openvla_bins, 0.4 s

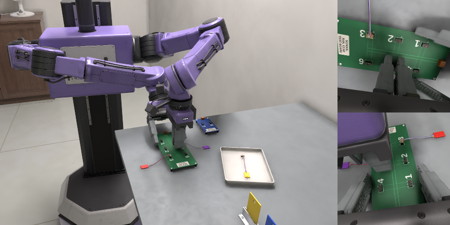R 3 79 899, 23 91 -35, -95 14 -28, 79. L 28 89 871, -2 88 48, -32 -46 83, 9. Camera 519, 1 -88 -48

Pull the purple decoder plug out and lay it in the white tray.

128 128 128 128 128 128 188 128 122 125 128 128 128 0
